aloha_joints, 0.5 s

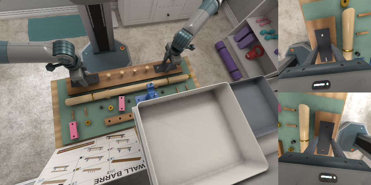R joints 85 36 -97 120 -99 83 -5, 499 -137 75, 0 0 -100, -100 0 0, 57. L joints 81 66 -97 118 -101 78 -36, 497 374 46, 0 0 -100, 100 0 0, 57. Torso joints 652. Base. Camera 838 16 772, -27 18 -95, 25 96 11
[1.407, 1.151, -1.689, 2.063, -1.769, 1.366, -0.632, 0.44, 1.483, 0.634, -1.702, 2.099, -1.728, 1.448, -0.095, 0.44, 0.652, 0.000, 0.000, 0.000]

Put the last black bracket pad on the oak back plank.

[1.407, 1.152, -1.689, 2.063, -1.769, 1.366, -0.632, 0.37, 1.468, 0.627, -1.713, 2.091, -1.752, 1.444, -0.093, 0.37, 0.652, 0.000, 0.000, 0.001]
